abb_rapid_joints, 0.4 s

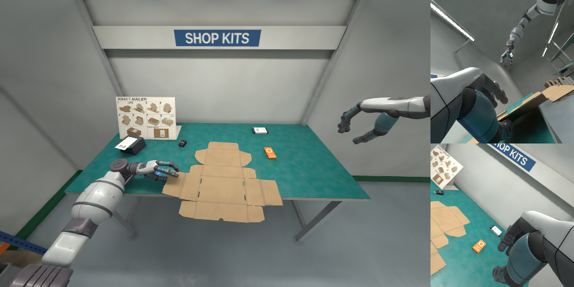R joints 25 128 -22 120 134 -13 -18, 598 -473 1171, 17 5 -98, 94 30 18, 33, tips 21 32 153, 30 84 155, 5 85 155. L joints 42 33 -13 75 126 -86 -91, 654 225 858, 3 -80 -59, 0 59 -81, 42, tips 26 -34 150, 35 -94 158, 5 -98 155. Torso joints 489. Base. Head 0 40. Camera 195 0 1464, 77 0 -64, 0 -100 0
T_ROB_R: MoveAbsJ [25.2,127.7,-21.7,119.9,133.7,-12.6,-17.7], vmax, fine, tool0;
T_ROB_R: g_MoveTo 32.6;
T_ROB_R: Set_thumb [21.1,31.6,153.1];
T_ROB_R: Set_index [29.5,84.4,154.6];
T_ROB_R: Set_middle [5.3,84.8,154.6];
T_ROB_L: MoveAbsJ [41.7,33.3,-13.1,74.5,126.1,-86.5,-91.2], vmax, fine, tool0;
T_ROB_L: g_MoveTo 41.8;
T_ROB_L: Set_thumb [26.2,-34.2,149.5];
T_ROB_L: Set_index [35.1,-94.5,158.1];
T_ROB_L: Set_middle [5.1,-98.4,155.0];
Set_torso [489.2];
Set_base [0.0,0.0,0.0];
Set_head [0.0,40.0];

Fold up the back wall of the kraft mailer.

T_ROB_R: g_MoveTo 32.7;
T_ROB_R: Set_thumb [21.3,31.0,153.2];
T_ROB_R: Set_index [29.5,84.5,154.7];
T_ROB_R: Set_middle [5.3,84.7,154.5];
T_ROB_L: MoveAbsJ [42.6,34.9,-11.7,71.5,127.2,-90.0,-91.9], vmax, fine, tool0;
T_ROB_L: g_MoveTo 48.6;
T_ROB_L: Set_thumb [22.1,-27.8,151.7];
T_ROB_L: Set_index [34.0,-95.5,157.6];
T_ROB_L: Set_middle [5.2,-97.9,155.2];
Set_base [0.1,0.1,0.0];
